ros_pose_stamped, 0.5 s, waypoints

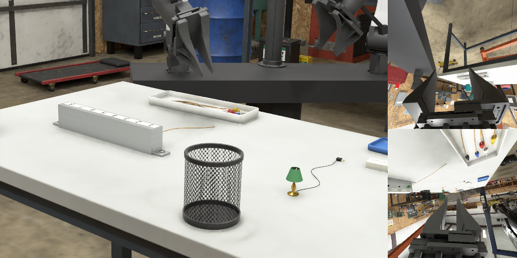R 559 -299 112, 77 39 -50, -30 92 26, 22. L 269 68 109, 4 -62 -78, 97 21 -13, 75. Camera 1857 -494 389, -95 13 -30, 13 99 3
right_pose: {position: {x: 0.5594, y: -0.2988, z: 0.1122}, orientation: {x: -0.074, y: 0.863, z: 0.189, w: 0.463}}
right_gripper: {position: 0.0217}
left_pose: {position: {x: 0.2695, y: 0.0677, z: 0.1095}, orientation: {x: 0.575, y: 0.748, z: -0.250, w: 0.217}}
left_gripper: {position: 0.0750}

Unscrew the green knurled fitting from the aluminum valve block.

right_pose: {position: {x: 0.6084, y: -0.3458, z: 0.1047}, orientation: {x: 0.198, y: 0.801, z: 0.212, w: 0.523}}
left_pose: {position: {x: 0.2693, y: 0.0677, z: 0.1095}, orientation: {x: 0.575, y: 0.748, z: -0.250, w: 0.216}}
